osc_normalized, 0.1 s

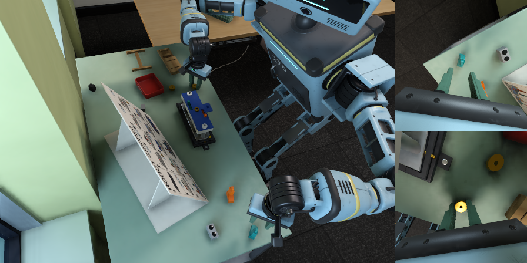R 415 -194 17, 0 0 -100, 52 -85 0, 24. L 520 443 93, 0 -1 -100, 69 -73 1, 36. Base. Camera 857 549 874, -32 -49 -81, -89 44 9

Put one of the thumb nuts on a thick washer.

[0.000, 0.000, 0.037, 0.000, 0.000, 0.000, 0.73, 0.000, 0.000, 0.000, 0.000, 0.000, 0.000, 0.35, 0.000, 0.000, 0.000]
